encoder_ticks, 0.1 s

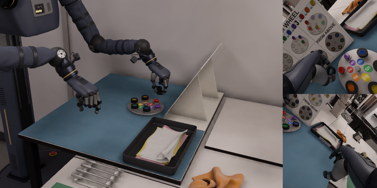R joints 47 59 -78 121 23 -62 69, 469 -215 124, 0 0 -100, 100 9 0, 29, tips 15 17 125, 15 77 125, 6 44 74, -10 40 66, -21 39 59. L joints 22 12 -19 85 10 -66 9, 607 182 66, 1 6 -100, -99 15 0, 16, tips 15 -25 125, 16 -67 126, 6 -45 63, -10 -43 56, -22 -42 51. Torso joints 770. Base. Camera 1059 -1116 670, -35 84 -41, 92 40 2
2584,2722,1160,3421,2314,1343,2835,29,15,17,125,15,77,125,6,44,74,-10,40,66,-21,39,59,2301,2190,1828,3012,2157,1298,2154,16,15,-25,125,16,-67,126,6,-45,63,-10,-43,56,-22,-42,51,770,0,0,2048

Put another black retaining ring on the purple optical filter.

2585,2723,1161,3422,2315,1342,2834,29,15,17,125,15,77,126,6,44,74,-10,40,66,-21,40,60,2343,2188,1765,2976,2198,1315,2145,1,15,-35,122,17,-56,123,6,-45,63,-11,-43,56,-21,-42,51,770,0,0,2048
